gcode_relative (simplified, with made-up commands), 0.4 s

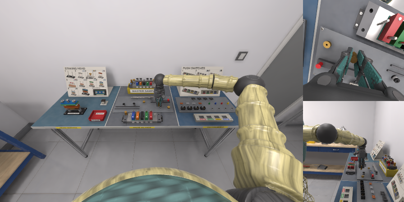R 754 -184 76, 1 -1 -100, 8 100 0, 16. Head -10 42. Camera 132 -15 677, 73 -12 -67, -17 -99 0

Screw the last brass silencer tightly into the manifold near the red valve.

G91 G1 X-54.5 Y7.7 Z-1.2 A-0.2 B0.1 C36.5 S9.5
